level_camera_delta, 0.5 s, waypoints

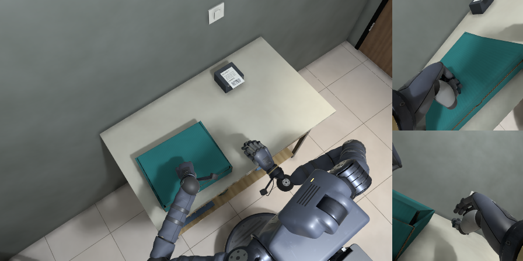R 135 1374 518, -60 52 61, -28 -85 45, 16, tips 16 34 122, 21 63 124, 4 67 125, -13 68 122, -28 70 109. L -114 1391 413, 0 100 -1, 27 -1 -96, 0, tips 21 -44 81, 17 -47 124, 6 -44 74, -10 -40 66, -22 -39 60. Base. Camera 2336, -6 91 41, 100 6 0

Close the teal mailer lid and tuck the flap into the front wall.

R540498620508507498509t499492502i500504502m500500500r500499500l500500500 L502541496500500500500t500499500i500500500m500500500r500500500l500500500 B500500500
